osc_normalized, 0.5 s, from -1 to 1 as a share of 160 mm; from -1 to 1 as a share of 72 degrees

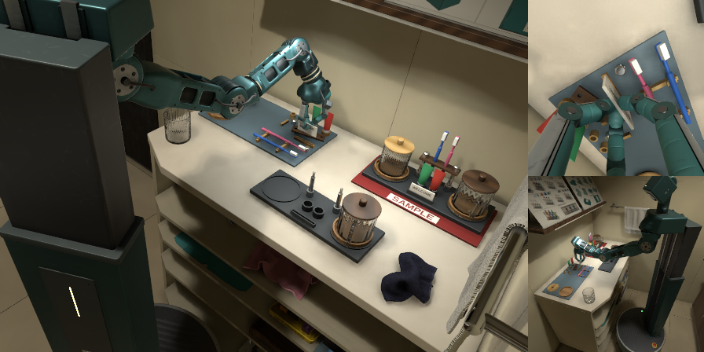R 558 -369 93, 0 -1 -100, -5 100 -1, 1, tips 0 -7 151, 10 6 152, -6 4 151. Base. Camera -616 -427 821, 77 12 -63, 22 -97 8

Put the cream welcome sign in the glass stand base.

[-0.729, -0.101, 0.263, -0.001, -0.002, -0.007, 0.98, 0.000, 0.000, 0.000, 0.000, 0.000, 0.000, 0.000, 0.000, 0.000, 0.000, 0.000, 0.000]
